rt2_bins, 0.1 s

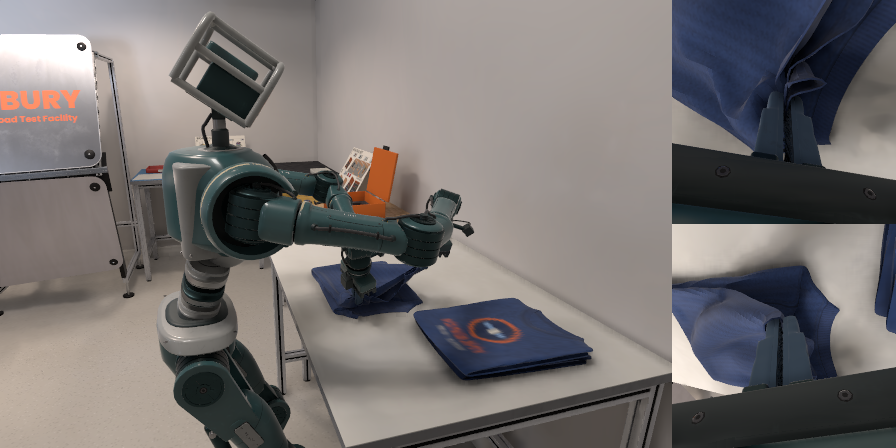R 547 -46 136, -1 39 -92, -8 -92 -39, 2. L 367 3 41, 17 40 -90, 15 -91 -38, 4. Base. Camera -84 -996 581, 35 89 -28, 93 -36 -1

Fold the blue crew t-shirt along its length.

0 129 127 125 128 128 128 255 128 128 128 128 128 128 255 128 128 128
